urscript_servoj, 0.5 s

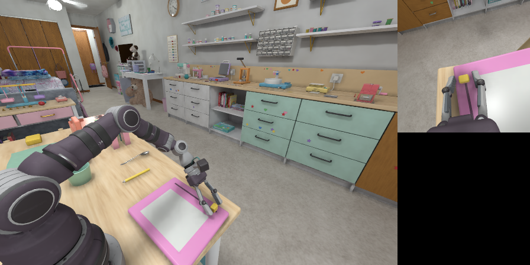R joints -24 69 -14 76 38 39 -102, 318 -77 40, 6 -68 -73, -100 -9 0, 36. Camera 65 -275 419, 64 64 -43, 71 -70 0
servoj([-0.4108, 1.2006, -0.2515, 1.3344, 0.6593, 0.6803, -1.7726])
rq_move(155)

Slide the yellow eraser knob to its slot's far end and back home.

servoj([-0.4689, 1.0727, -0.2686, 1.3848, 0.6892, 0.7593, -1.8148])
rq_move(15)
